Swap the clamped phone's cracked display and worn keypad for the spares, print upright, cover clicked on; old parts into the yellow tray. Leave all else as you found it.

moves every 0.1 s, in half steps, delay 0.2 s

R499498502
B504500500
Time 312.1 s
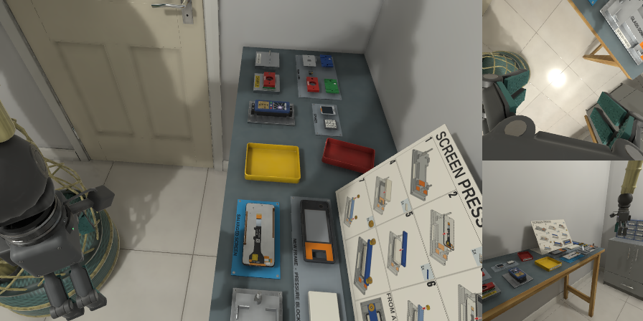C550 R444619293500600500541500409112e415452336

B514500500
B527500500
B538500499
B548500499
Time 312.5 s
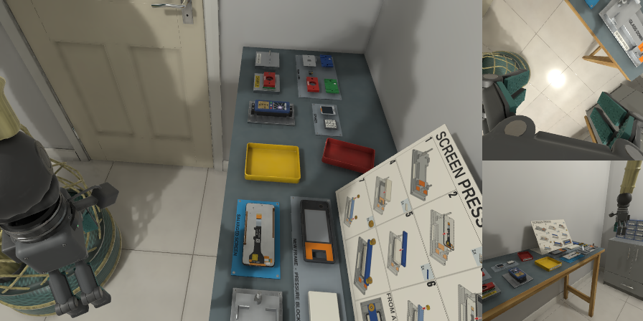C550 R447618295501600500541500409112e417452337

R502500501 B556500499
B560500499
B560500500
B557500500
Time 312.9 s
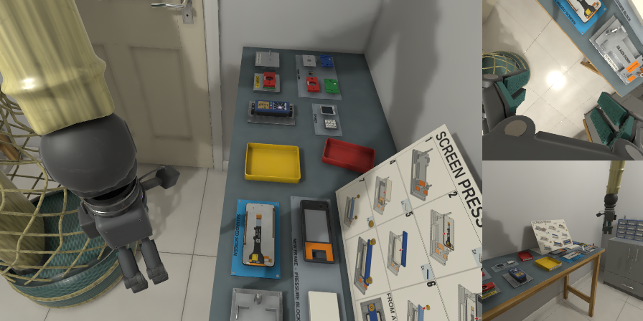C550 R467619304500600500541500409112e435452344

B552500500
B542500500
B531500500
B518500500
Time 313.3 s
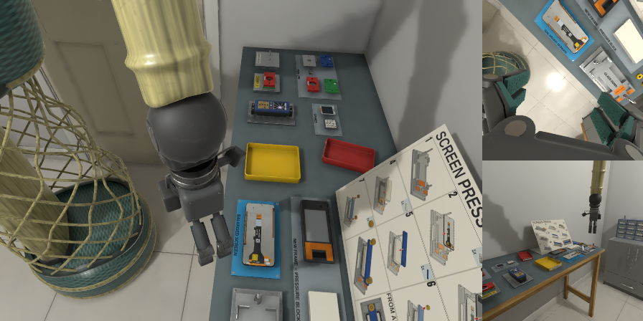C550 R489619313500600500541500409112e457452355

hold
hold
hold
hold
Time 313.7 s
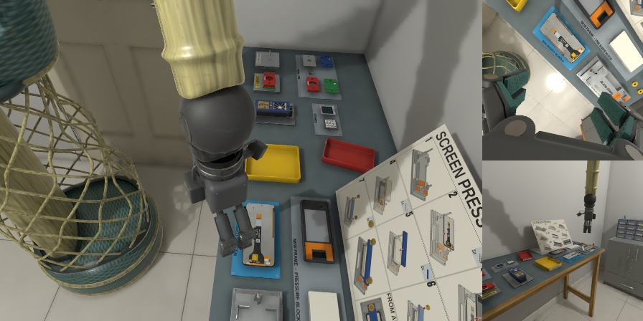C550 R495619316500600500541500409112e466452358

hold
hold
hold
hold
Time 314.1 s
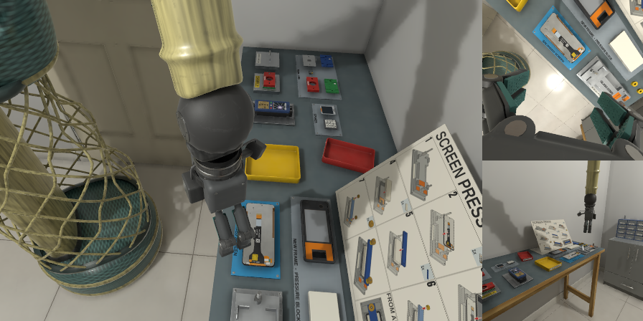C550 R495619316500600500541500409112e465452358

hold
hold
R507500523500502500500
R512500548500504500500
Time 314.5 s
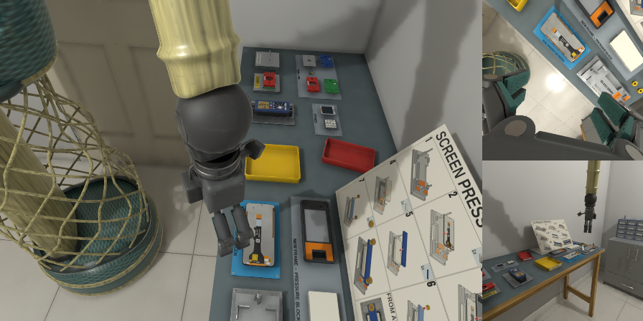C550 R495619316500600500541500409112e465452358

R518500574500506500500
R522500590500508500500
R523502596500510500500
R524502597500512500500e513504588
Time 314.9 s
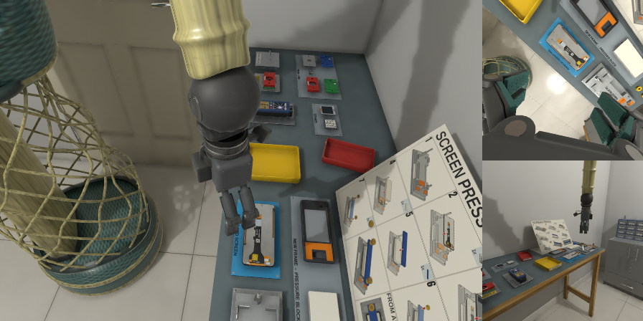C550 R498619327500600500538500407112e467452365

R526502598500512500500e511506591
R528502602501512498500e507506590
R526502601501514498500e502508589
R525502600500514500500
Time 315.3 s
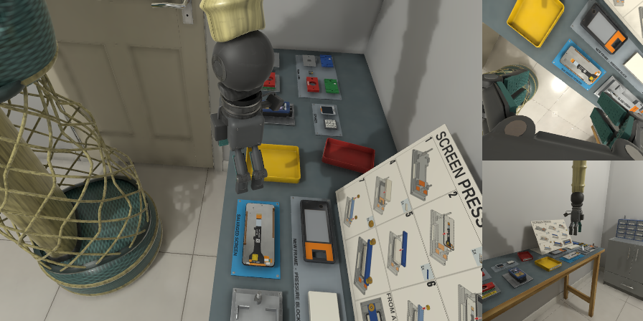C550 R504620348500600500529500404112e470452384

R526502598502514501500
R527502600503514500500
R527502600501514498500
R526500598500514500500e483520600
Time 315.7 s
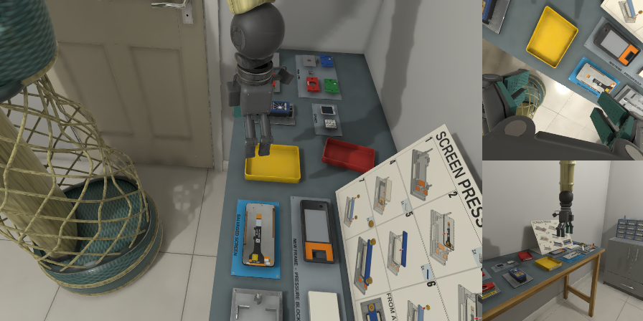C550 R509620370500600500519500402112e470455406

R526500598500514500500e481524600
R526502601501514498500e478524593
R525504600501514498500e477526589
R524502597501512498500e474526579
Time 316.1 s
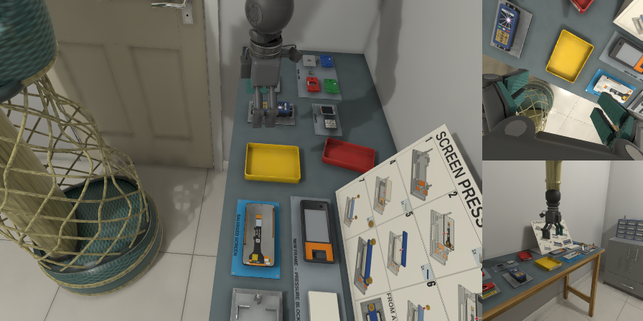C550 R516621392500600499508499400112e466459427

R526502598502512501500e472526575
R526502598502512501500e481516546
R526502598501510498500e490500515
R527502594501510498500e495496503
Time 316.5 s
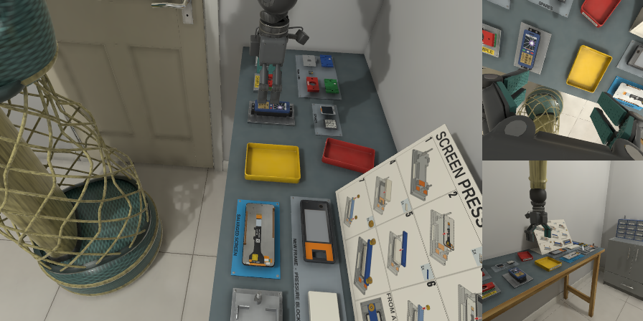C550 R521622413499600500498500400112e461466447

R523502580e498502506
R519502569500504500500e499502504
R514500553e499502502
R511500534e502500494
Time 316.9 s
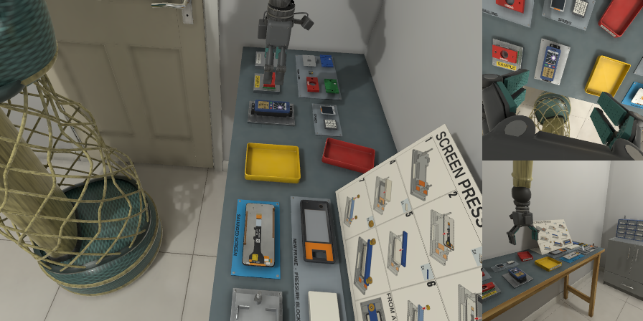C550 R526622433500600500492500400112e459467451

R505500519e506496489
R503500513e507494488
R502500507
hold
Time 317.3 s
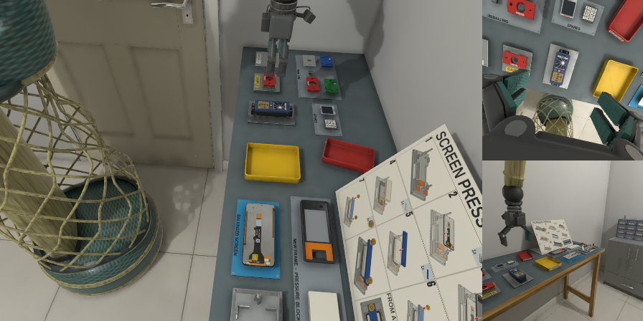C550 R528622440500600500491500400112e459467451

hold
hold
R500524503500500500479
R503554505500500500460
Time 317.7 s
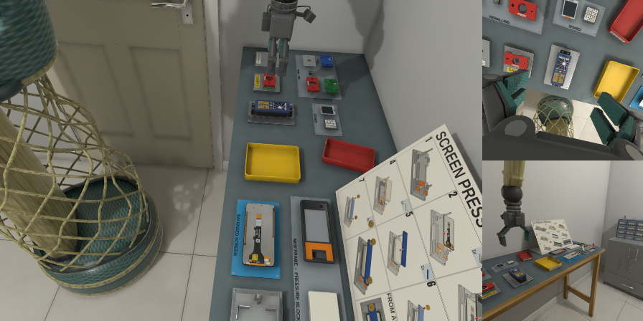C550 R529622440500600500491500400112e459467450

R505578507500498500460
R508588506501496498468
R505586507
R502578504e538556497
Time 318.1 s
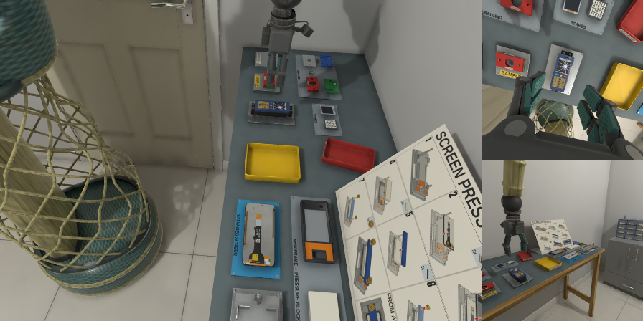C550 R530635441500600500492500400065e465473450

R502562504e528548500
R500546503e521536499
R500530503e514522499
R499520502e510516498
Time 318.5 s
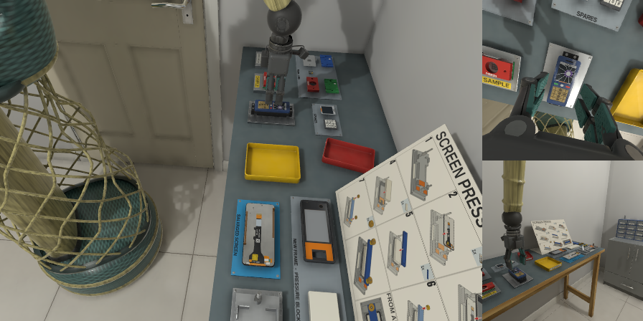C550 R530651442500600500493500400060e474486449

R498514499e507510498
R500508500e504506498
R500504500e504504498
R498504499e503504500
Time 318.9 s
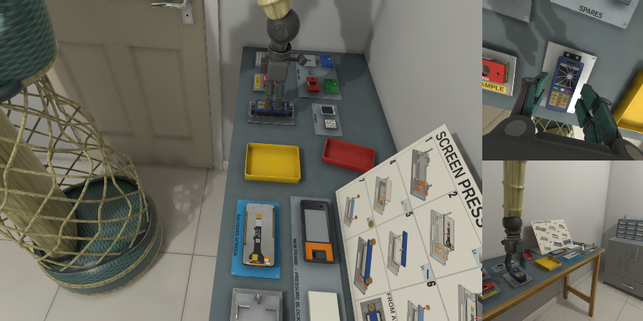C550 R530655442500600500493500400060e476490449

hold
hold
hold
R500508500500498500500
R500516500
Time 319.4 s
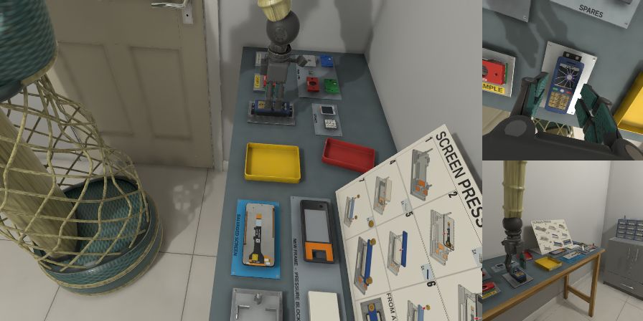C550 R530656442500600500493500400060e477490449

R500518500
R500512500
R500506500
R500502500
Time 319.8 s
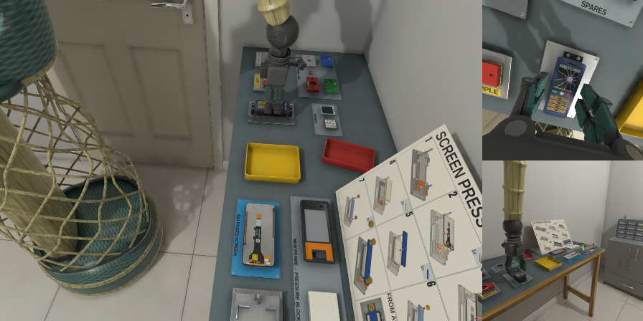C550 R531659442500600500494500400060e478493449

hold
R499500502500500500481
hold
hold
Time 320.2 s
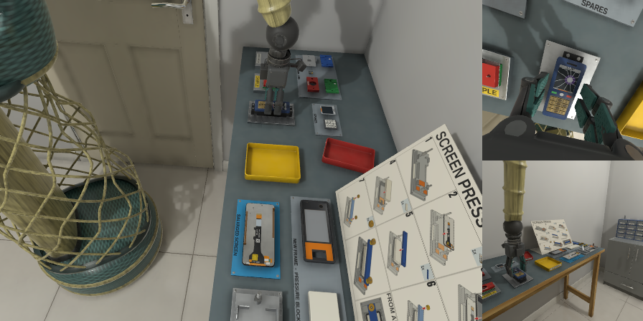C550 R531660442500600500494500400060e478493449

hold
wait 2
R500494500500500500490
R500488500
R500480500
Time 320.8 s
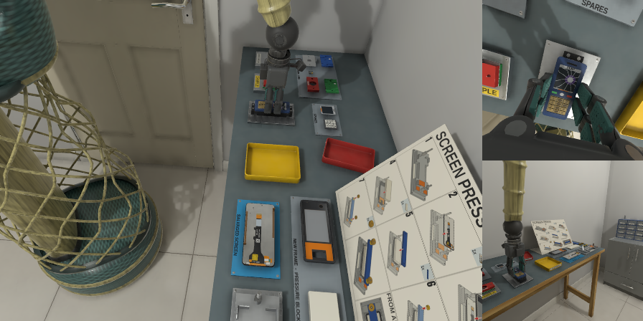C550 R530660442500600500493500400048e478493449

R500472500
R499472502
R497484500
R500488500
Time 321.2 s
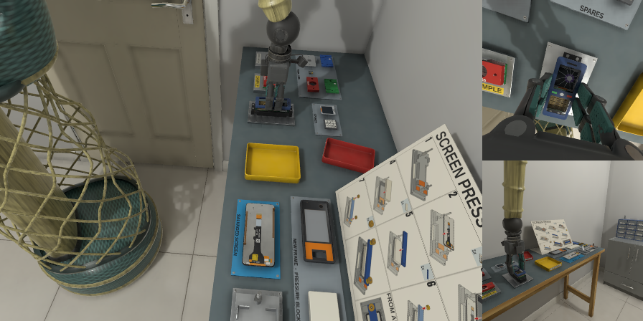C550 R531656442501600500494500400048e477491449

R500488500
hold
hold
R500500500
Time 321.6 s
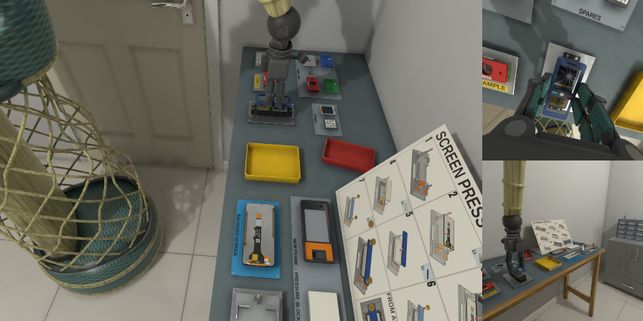C550 R531653442500600500493500400048e476488449

hold
R500498497
R497494482
R497492462
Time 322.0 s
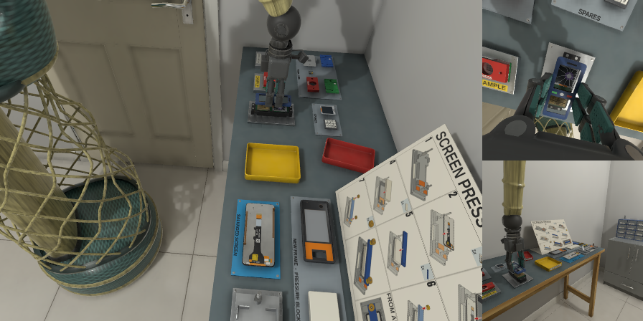C550 R531653442500600500493500400047e475488449

R496496435
R496502417
R494514413e533498434
R495524424
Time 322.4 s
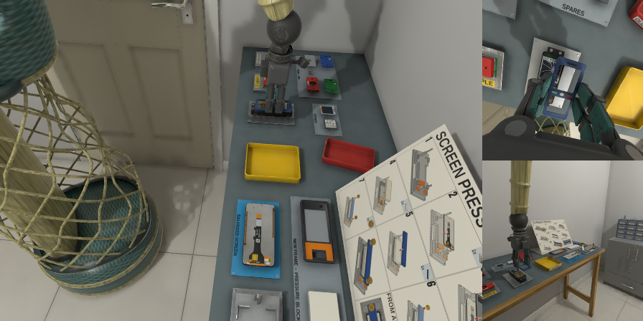C550 R530652432500600500493500400047e478486443

R496540448
R498550468
R499548486
R500534497
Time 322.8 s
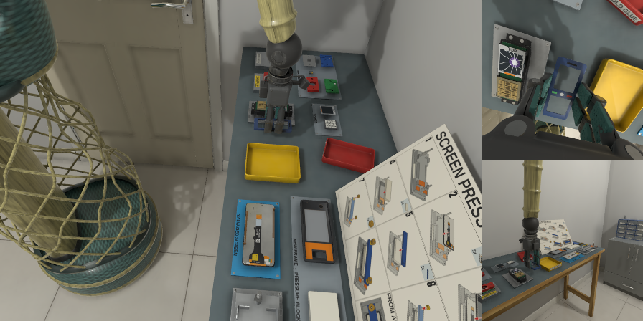C550 R529659417500600500494500400047e486488429

R499522502
R499512502
R499508502
R500506500500502500510
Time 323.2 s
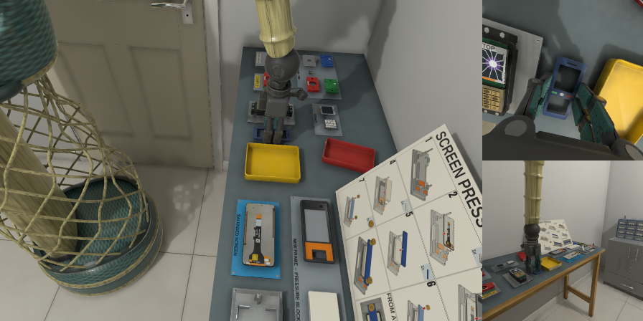C550 R529666416500600500494500400047e490494427

R500502500500500500506
hold
hold
hold
